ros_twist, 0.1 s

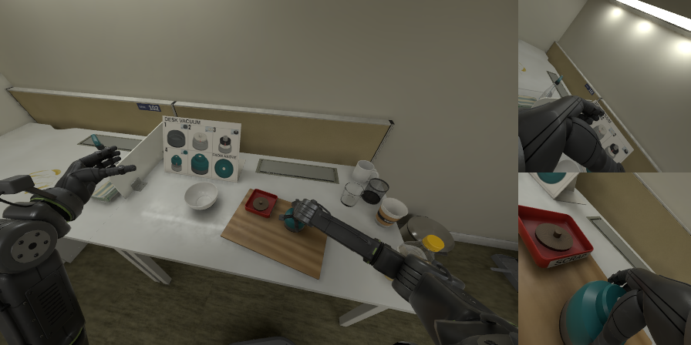R 539 -204 51, -1 -1 -100, 98 -20 -1, 81, tips 9 -21 98, 18 99 99, 4 99 100, -11 97 98, -24 94 81. L 476 254 459, 67 -73 -11, -74 -68 4, 81, tips 13 10 103, 18 -89 104, 3 -89 105, -11 -90 102, -24 -88 86. Base. Camera 135 -8 718, 72 -8 -69, -11 -99 0

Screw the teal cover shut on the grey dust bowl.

right_twist: {linear: {x: -0.005, y: 0.000, z: -0.005}, angular: {x: 0.01, y: 0.02, z: 1.89}}
right_gripper: {position: 0.081}
right_thumb: {thumb_x: 0.000, thumb_y: 0.000, thumb_z: 0.000}
right_index: {index_x: -0.003, index_y: -0.020, index_z: 0.024}
right_middle: {middle_x: 0.000, middle_y: 0.000, middle_z: 0.000}
right_ring: {ring_x: 0.000, ring_y: 0.000, ring_z: 0.000}
right_little: {little_x: 0.000, little_y: 0.000, little_z: 0.000}
left_twist: {linear: {x: 0.000, y: -0.007, z: 0.002}, angular: {x: 0.00, y: 0.00, z: 0.00}}
left_gripper: {position: 0.081}
left_thumb: {thumb_x: 0.000, thumb_y: 0.000, thumb_z: 0.000}
left_index: {index_x: 0.000, index_y: 0.000, index_z: 0.000}
left_middle: {middle_x: 0.000, middle_y: 0.000, middle_z: 0.000}
left_ring: {ring_x: 0.000, ring_y: 0.000, ring_z: 0.000}
left_little: {little_x: 0.000, little_y: 0.000, little_z: 0.000}
cmd_vel: {linear: {x: 0.000, y: 0.000}, angular: {z: 0.00}}
